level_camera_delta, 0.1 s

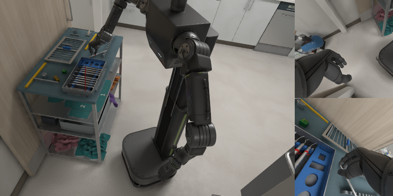R -288 874 1259, -1 100 8, -90 -5 43, 12, tips 13 27 105, 21 52 106, 6 52 105, -8 34 54, -18 33 48. L 227 1091 486, 24 97 10, 90 -26 36, 30, tips 13 -18 105, 18 -61 105, 3 -60 105, -10 -61 102, -23 -62 92. Base. Camera 1807, 8 72 69, 99 -11 0

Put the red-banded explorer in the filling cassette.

R509500552510549493506t500496500i499503499m500502500r500500502l500500501 L500500500500500500499t500500499i500501500r500500500l500500500 B500500500
